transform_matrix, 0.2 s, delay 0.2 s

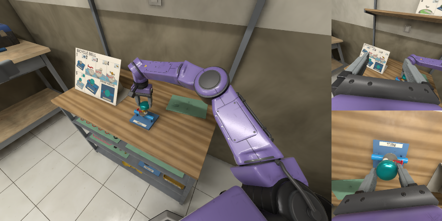R 646 -154 127, 0 0 -100, 59 80 0, 57. L 517 200 482, 87 -49 -7, -49 -87 -3, 94. Base. Head -25 46. Camera 123 -34 612, 63 -30 -72, -43 -90 0
right matrix: -0.805 0.594 -0.004 0.646 0.594 0.805 -0.003 -0.154 0.001 -0.005 -1.000 0.127; gripper: 0.057
left matrix: 0.047 -0.494 0.868 0.517 -0.059 -0.869 -0.491 0.200 0.997 -0.028 -0.070 0.482; gripper: 0.094
base: 0.000 0.000 0.000
head: -0.443 0.797

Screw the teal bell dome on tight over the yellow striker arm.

right matrix: -0.830 0.558 -0.004 0.648 0.558 0.830 -0.004 -0.140 0.001 -0.005 -1.000 0.112; gripper: 0.047
left matrix: 0.046 -0.495 0.868 0.517 -0.059 -0.869 -0.492 0.199 0.997 -0.028 -0.069 0.482
